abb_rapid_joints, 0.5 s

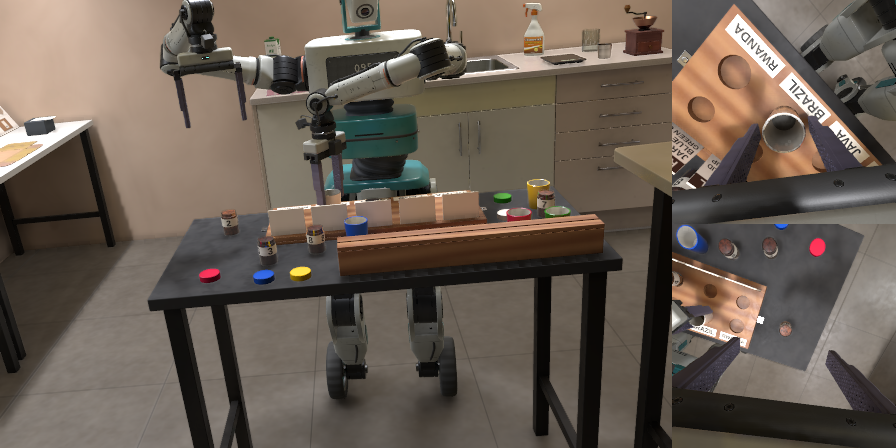R joints 126 64 -96 98 111 -114 22, 400 -360 320, 0 0 -100, 28 -96 0, 128. L joints 101 -9 -106 97 99 -72 -18, 304 -108 64, 0 0 -100, -86 51 0, 71. Torso joints 357. Base. Camera 1987 126 642, -92 -12 -36, -9 99 -10
T_ROB_R: MoveAbsJ [126.4,64.2,-96.0,98.4,110.6,-113.8,21.8], vmax, fine, tool0;
T_ROB_R: g_MoveTo 128.0;
T_ROB_L: MoveAbsJ [100.7,-8.5,-105.5,97.3,98.9,-71.8,-18.0], vmax, fine, tool0;
T_ROB_L: g_MoveTo 71.4;
Set_torso [356.9];
Set_base [0.0,0.0,0.0];

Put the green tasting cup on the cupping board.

T_ROB_R: MoveAbsJ [126.4,64.1,-96.0,98.4,110.6,-113.8,21.8], vmax, fine, tool0;
T_ROB_L: MoveAbsJ [102.8,-6.3,-102.8,98.7,100.9,-74.2,-18.4], vmax, fine, tool0;
T_ROB_L: g_MoveTo 77.2;
Set_base [-0.1,0.0,0.0];
